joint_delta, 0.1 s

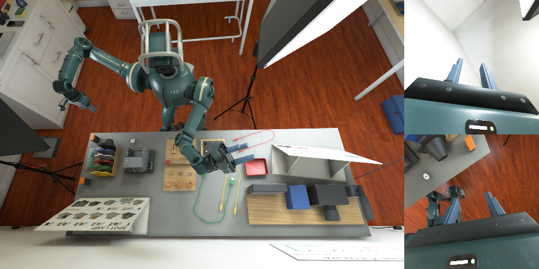R joints 4 123 13 106 127 -96 21, 340 -396 237, 0 0 -100, 0 -100 0, 60. L joints 79 -10 36 79 20 49 7, 434 501 513, -34 76 56, -44 -65 62, 40. Torso joints 255. Base. Camera 658 432 1143, -35 -15 -92, -30 95 -4

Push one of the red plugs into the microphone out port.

L529490563511544533489500 B500500500
